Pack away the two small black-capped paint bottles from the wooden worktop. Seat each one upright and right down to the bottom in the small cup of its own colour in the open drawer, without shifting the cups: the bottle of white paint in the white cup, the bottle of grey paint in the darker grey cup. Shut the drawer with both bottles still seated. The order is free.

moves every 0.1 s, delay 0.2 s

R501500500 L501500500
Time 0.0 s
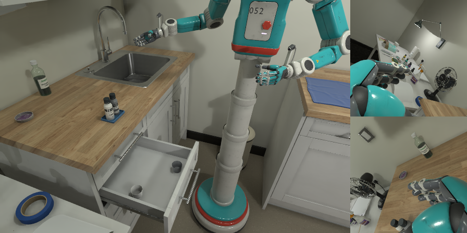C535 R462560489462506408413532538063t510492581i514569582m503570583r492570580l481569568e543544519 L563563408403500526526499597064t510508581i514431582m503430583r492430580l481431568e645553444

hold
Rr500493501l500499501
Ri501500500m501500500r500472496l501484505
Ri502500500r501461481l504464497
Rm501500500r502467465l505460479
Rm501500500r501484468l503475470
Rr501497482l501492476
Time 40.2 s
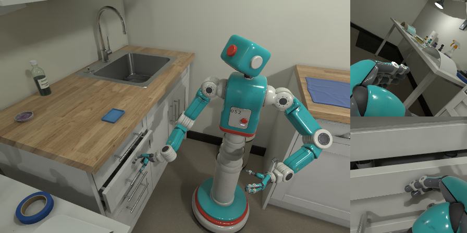C535 R454688420435557450439500579055t510499582i516563582m504566582r493527543l486526539e512656468 L568663382403500526526499597064t510508581i514431582m503430583r492430580l481431568e645642416

R487499506m501500501
R488500505m501500501
R490500504m501499500
R495499503i500502500m499498500
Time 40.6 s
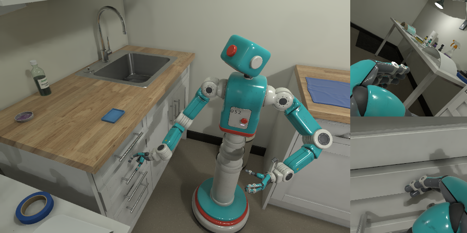C535 R448688422435557450439500579055t510499582i516563582m505565583r493527543l486526539e510655468 L567663382403500526526499597064t510508581i514431582m503430583r492430580l481431568e645642416

Ri500500501
Rm499499500
Ri501501500
R501500501t500493499i501507499m500506500
R508499499i501509498m500507500
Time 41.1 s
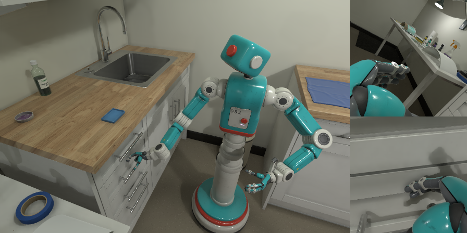C535 R446687423435557450439500579054t510499582i515562583m504563583r493527543l486526539e509654468 L567663382403500526526499597064t510508581i514431582m503430583r492430580l481431568e645642416

R518497497i501511497
R528496496i500505498
R534495495i500501500
R536494494i500499501e512506503
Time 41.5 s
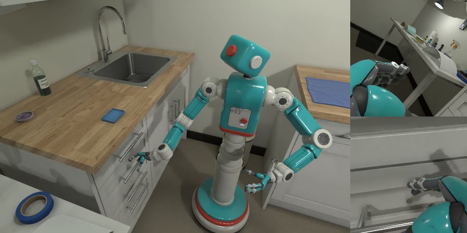C535 R451687422435557450439500579063t510493581i516571582m504570583r493527543l486526539e510655468 L567663382403500526526499597064t510508581i514431582m503430583r492430580l481431568e645642416

R534495494
R528496495
R520497496
R511498498
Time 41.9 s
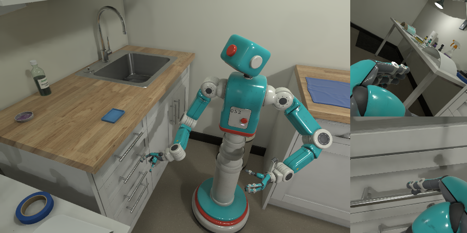C535 R466685419435557450439500579063t510492581i516569582m504570583r493527543l486526539e516658471 L567663382403500526526499597064t510508581i514431582m503430583r492430580l481431568e645642416

hold
hold
R500500501
hold
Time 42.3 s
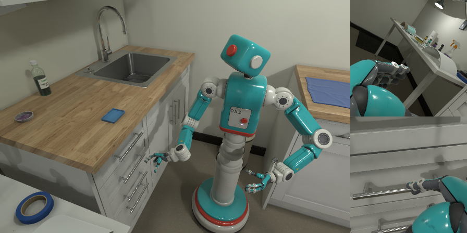C535 R470684418435557450439500579063t510492581i516568583m504570583r493527543l486526539e518659470 L567663382403500526526499597064t510508581i514431582m503430583r492430580l481431568e645642416

hold
hold
R501500501
hold
